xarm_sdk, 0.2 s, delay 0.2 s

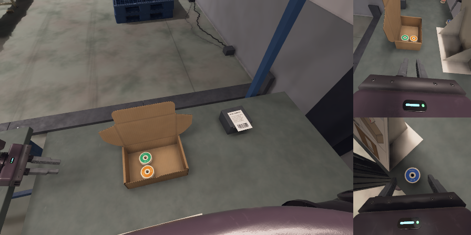R 56 -229 84, 31 38 -87, 77 -64 0, 85. L 416 322 219, 0 -77 -64, -100 0 0, 21. Base. Head -13 53. Camera 125 -16 764, 58 -14 -80, -22 -97 0
right.set_servo_cartesian([55.7, -228.9, 83.5, -179.8, -29.2, 50.2])
right.set_gripper_position(655)
left.set_servo_cartesian([416.2, 321.5, 219.0, 180.0, -50.0, -89.7])
left.set_gripper_position(165)
base.move(0.0, 0.0, 0.0)
head.move(-12.9, 53.0)

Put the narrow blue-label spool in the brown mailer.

right.set_servo_cartesian([65.4, -217.6, 31.5, -179.8, -29.0, 50.5])
right.set_gripper_position(570)
left.set_servo_cartesian([416.2, 321.6, 219.0, 180.0, -50.0, -89.7])
base.move(0.2, -0.1, 0.0)
